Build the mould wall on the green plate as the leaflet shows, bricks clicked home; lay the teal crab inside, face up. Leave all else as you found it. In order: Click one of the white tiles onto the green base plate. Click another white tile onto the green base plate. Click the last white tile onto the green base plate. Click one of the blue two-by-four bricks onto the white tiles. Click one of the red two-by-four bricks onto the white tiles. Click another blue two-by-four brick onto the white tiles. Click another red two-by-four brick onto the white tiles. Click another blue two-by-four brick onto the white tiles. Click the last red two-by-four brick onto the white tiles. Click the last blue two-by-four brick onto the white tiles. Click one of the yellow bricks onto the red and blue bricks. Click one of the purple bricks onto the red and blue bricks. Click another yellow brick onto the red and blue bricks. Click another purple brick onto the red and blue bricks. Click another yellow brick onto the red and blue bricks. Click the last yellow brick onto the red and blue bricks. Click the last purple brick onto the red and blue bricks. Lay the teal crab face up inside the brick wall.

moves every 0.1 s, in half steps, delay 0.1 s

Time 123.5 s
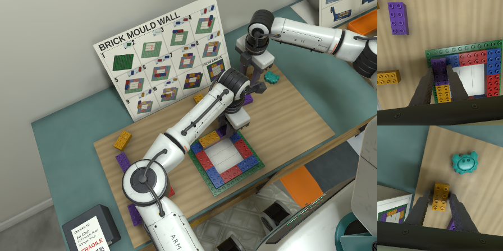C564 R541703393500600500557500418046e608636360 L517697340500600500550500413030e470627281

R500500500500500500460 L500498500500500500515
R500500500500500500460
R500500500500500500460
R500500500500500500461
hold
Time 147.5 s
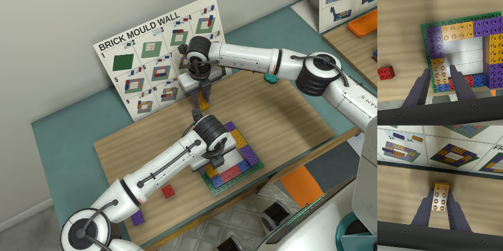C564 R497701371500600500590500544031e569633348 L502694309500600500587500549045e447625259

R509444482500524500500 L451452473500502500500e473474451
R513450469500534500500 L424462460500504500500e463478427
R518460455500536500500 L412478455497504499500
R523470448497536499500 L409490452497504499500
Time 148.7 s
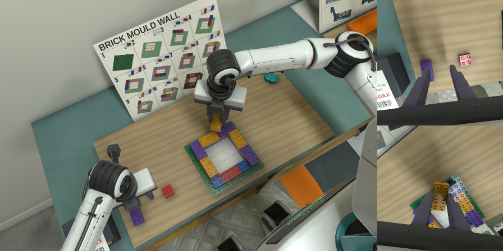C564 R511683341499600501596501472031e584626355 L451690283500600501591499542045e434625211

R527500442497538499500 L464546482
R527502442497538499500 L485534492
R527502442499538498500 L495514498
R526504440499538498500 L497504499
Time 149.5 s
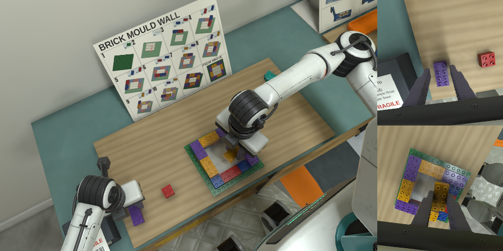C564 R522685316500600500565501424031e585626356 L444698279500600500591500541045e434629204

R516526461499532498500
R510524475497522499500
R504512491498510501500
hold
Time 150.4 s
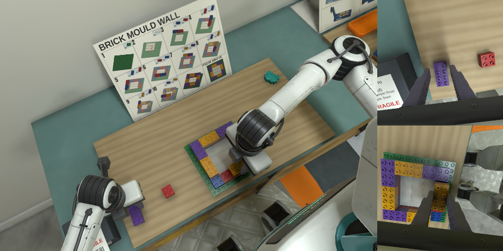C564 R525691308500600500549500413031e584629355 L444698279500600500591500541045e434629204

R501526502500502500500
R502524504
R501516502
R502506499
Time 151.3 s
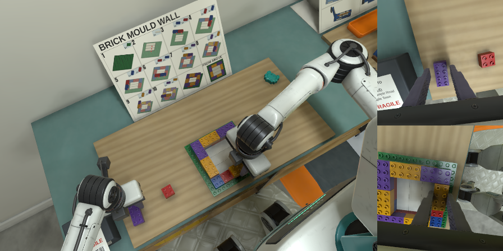C564 R526696308500600500548500412031e584632356 L444698279500600500591500541045e434629204

R498534501
R498530501500500500500
hold
hold
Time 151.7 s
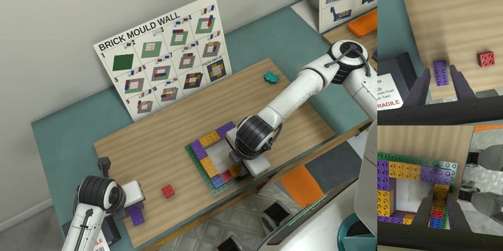C564 R526697308500600500548500412031e584633355 L444698279500600500591500541045e434629205

hold
R499514503 L499512503
R498502501 L499522503
R498498501 L499524503
L500518500
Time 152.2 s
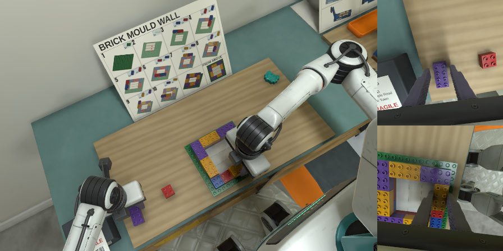C564 R526697308500600500548500412031e584633355 L444701279500600500591500541045e434630205

L502510499
hold
hold
R500498500500500500515 L500500500500500500460
L500500500500500500460
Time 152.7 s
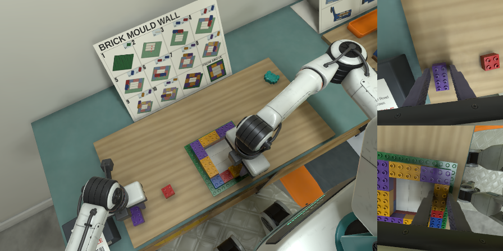C564 R526697309500600500548500412031e584633355 L444703279500600500591500541045e434630205

L500500500500500500460
L500500500500500500461
hold
hold
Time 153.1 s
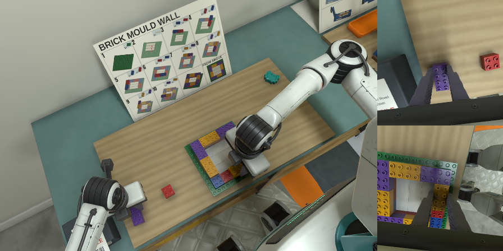C564 R526697308500600500548500412031e584633355 L444703279500600500591500541030e434630205

hold
hold
R500498500 L500498500
R500480500 L500478500
R503460505500498500522 L503456501500504500500
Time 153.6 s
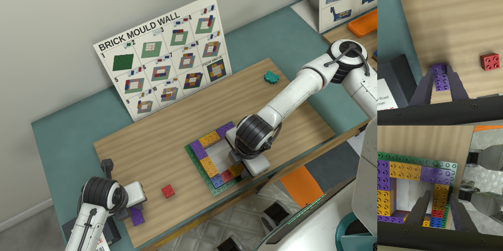C564 R526696309500600500548500412046e584632355 L444703279500600500591500541030e434630205

R514454533500494500500 L513444504500516500500
R527458562500492500500 L527444509500528500500
R536470580500490500500 L544454516500536500500e498476523
R538482588500488500500 L556464518500536500500e497480530
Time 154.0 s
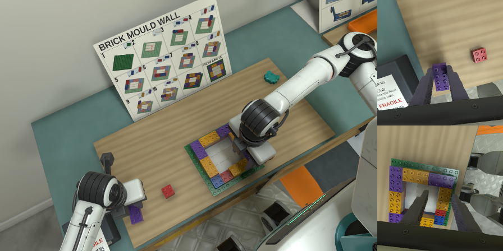C564 R529687315500600500551500414065e591628358 L447692280500600501595500530030e434627206

R538490593502488499500 L561474518500536500500
R540492592502488499500 L562480520500536500500
R540496592502488499500 L565484521499538498500
R540500592499488498500 L567488522499536498500
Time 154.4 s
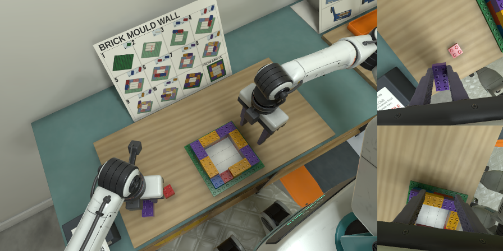C564 R537684335500600500559500419068e607628360 L460686284499600501600501503030e434624214

R538502593499488498500 L567490522500536500500
R540504592502488499500e552498496 L566492520500536500500
R540506592503490501500e546498494 L566496520500536500500
R540508592502490499500e538500494 L567498522499536498500
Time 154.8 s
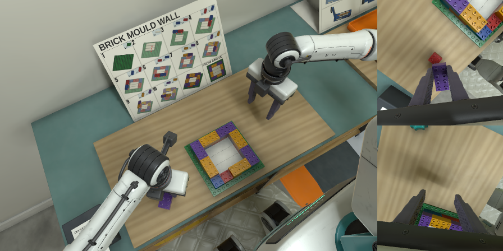C564 R546684355500600499566499425068e620628360 L474683289499600500597501475030e434622226

R540512592502488499500 L565498523499536498500
R537512591502488499500 L565498523502536499500
R538518588502488499500 L567502522502536499500
R538524588503488501500 L567504522500536500500e525492563
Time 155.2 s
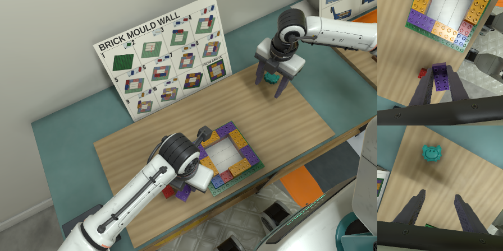C564 R554687375500600500572499431068e627629359 L489683294500600500587500450030e437621239

R535532583501488502500 L565508523499536498500
R530538572500490500500 L565510521499536498500
R520540548502492499500 L565514521502538499500
R511536526502494499500 L562518520502536499500
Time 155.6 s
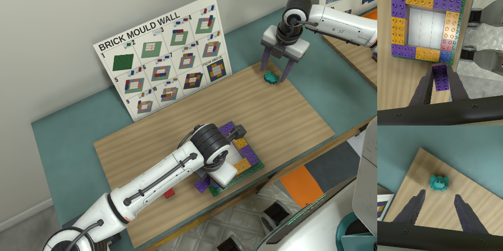C564 R562693393500600499578500437068e628631358 L503684298500600499570500428030e444621253

R504522512 L550524515500530500500
R499508503 L535528511500524500500
L516518505502514499500
L504506500
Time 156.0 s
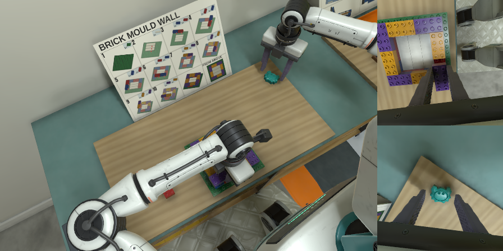C564 R563698396500600500579499439068e628633358 L514689302499600500551500414030e450623263

L500500500
hold
L500500500
L501508497
L501516497
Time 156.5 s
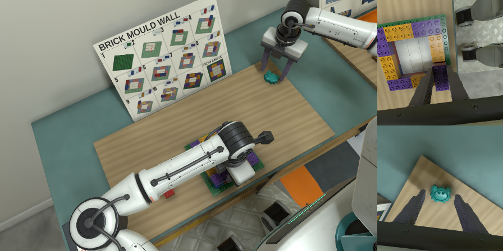C564 R563698396500600500579500439068e628633358 L515690302500600500549500413030e450624263

L500522500
L502524504
L500520504
L501512502
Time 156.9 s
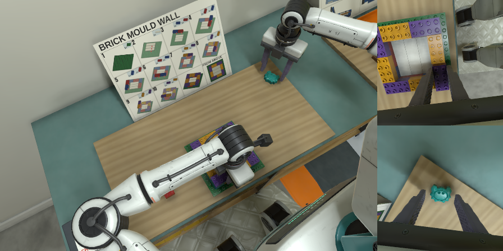C564 R563698396500600500579500439068e628633358 L515694302500600500549500413030e450626264

L501504502
hold
hold
L500504500501502497500
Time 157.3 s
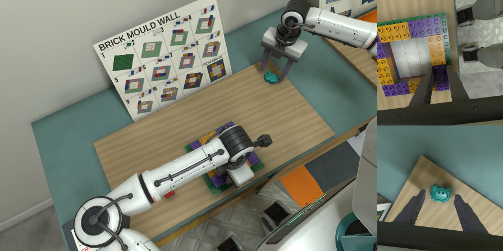C564 R563698396500600500579500439068e628633358 L515696302500600500549500413030e451627264

L499518498502502495500
L499532498504500494500
L499532498
R499502503 L499528498
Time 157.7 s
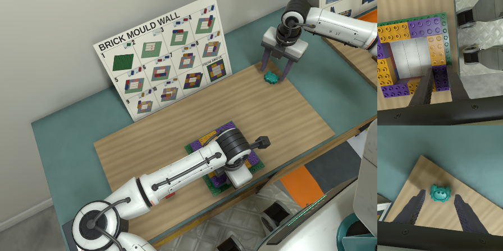C564 R563698396500600500579500439068e628633358 L515697302502600502549501413030e449628263

L499528498501500497500e495508494
hold
hold
R502516504500502500500 L499514498499500498500
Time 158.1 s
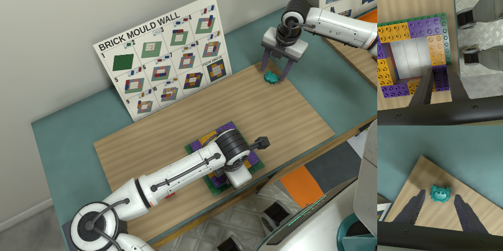C564 R564698396500600500579500439068e628633358 L515697302503600502549501413030e449627262

R504532507 L499502498
R504534504500502500500 L499498498
R501524502
R500512500
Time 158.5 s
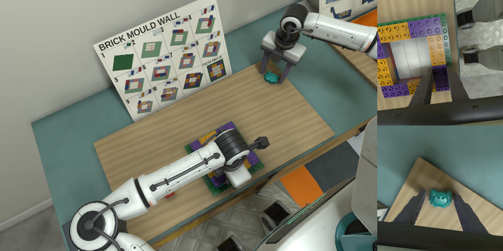C564 R564704397500600500578500438068e628635358 L515697302503600502549500413030e449628262

R500506500
hold
R500500500500500500460 L500498500499500498515
R500500500500500500460
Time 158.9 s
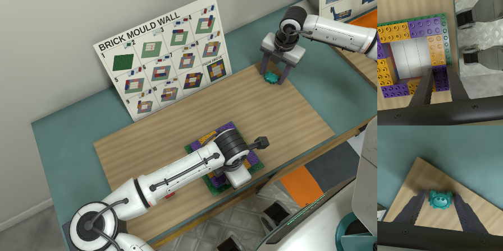C564 R564705397500600500578500438068e628636358 L515697302503600502549500413030e449627262

R500500500500500500460 L500500500
hold
R500500500500500500460
R500500500500500500490
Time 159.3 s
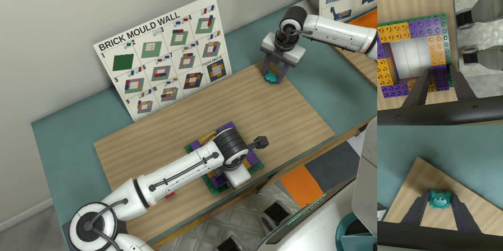C564 R564705397500600500578500438052e628636358 L515696302504600502549500413045e449627262

R500496500500500500490 L500496500
R500476500500500500490 L500478500
R497452495 L496460497501500502540
R485436474500506500500 L472450485501500502540
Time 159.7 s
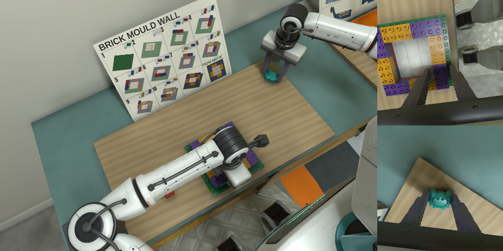C564 R564702397500600500578500438052e628635358 L515693302504600502549500413045e448627261

R468434451500510500500 L445448472498502501540
R454446431500512500500 L425462462498502501540
R448462419499512498500e477480507 L417478457499502503540
R445474414499512498500 L413492452497502504525
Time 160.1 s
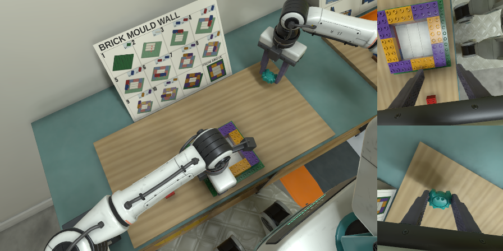C564 R557689385500600501574501432052e627631359 L502684296503600502548500412084e442622251

R444482412498512501500 L411500453
R443486410498512501500 L415508456
R443490410498512501500 L424514460497502504500e483504419
R441494411498512501500 L443522471
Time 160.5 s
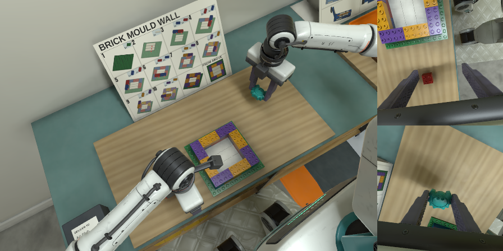C564 R544685366500600501567500426052e620628360 L484684286502600501547500412100e435624230

R443496410498514501500 L464524482
R443498410500514500500 L484516490
R443502410500512500500
R444506412498512501500 L500500500
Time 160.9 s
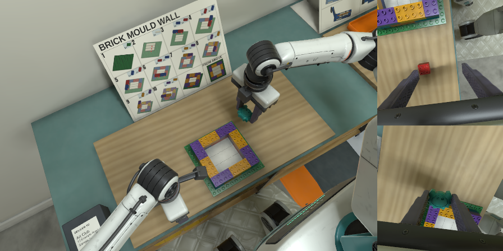C564 R532684346501600501559501420052e606628360 L477688282501600500546500411100e434625221

R442510413498512501500e427498488
R443516414498512501500e427500483
R449522421498512501500e431504479
R464528442500508500500
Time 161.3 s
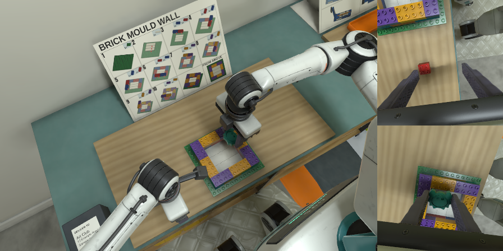C564 R520687327501600500552500414052e590628357 L477688282500600500546500411100e434624221

R477524463501506502500
R489516483
hold
R500500500498500501500
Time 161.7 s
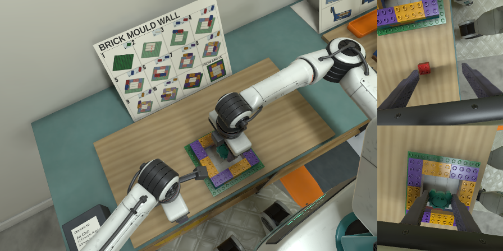C564 R515692321500600501548501412052e582630354 L477688282500600500546500411100e434625221

hold
R500502500
R498510501
R499520503
